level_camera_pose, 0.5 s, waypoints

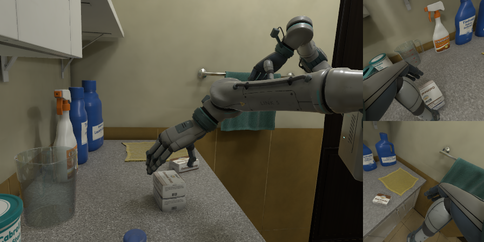R 269 32 916, -27 93 -26, -41 13 90, 93, tips 15 -10 122, 21 103 119, 4 105 123, -13 105 119, -28 101 98. L -21 221 628, -12 95 29, 96 3 29, 93, tips 15 7 122, 21 -101 120, 4 -102 123, -13 -103 119, -28 -99 100. Camera 321, 1 17 98, 100 -4 0
R567508479473593474459513590093t500500500i500500500m500500500r500500500l500500500 L495555407488595529596503529093t500500500i500500500m500500500r500500500l500500500

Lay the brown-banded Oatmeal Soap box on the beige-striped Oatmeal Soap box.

R567508479473593474459514590093 L498551423495599516600506499093
